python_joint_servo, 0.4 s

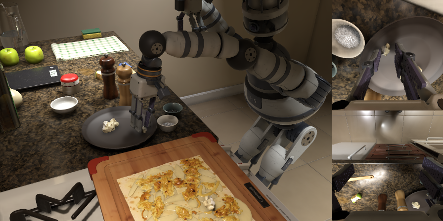R joints 170 19 87 75 -43 -114 66, 343 -78 176, 0 0 -100, 0 100 0, 120. L joints 153 -11 -17 29 21 -89 -73, 602 146 35, 16 -2 -99, 95 26 15, 28. Torso joints 343. Camera 832 853 529, -34 -78 -52, -92 40 -1
right.servo_j([2.961, 0.325, 1.516, 1.312, -0.747, -1.987, 1.147])
right.gripper.move(0.120)
left.servo_j([2.662, -0.196, -0.290, 0.498, 0.369, -1.549, -1.269])
left.gripper.move(0.028)
torso.move(0.343)

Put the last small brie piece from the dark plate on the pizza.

left.servo_j([2.670, -0.200, -0.287, 0.524, 0.372, -1.479, -1.274])
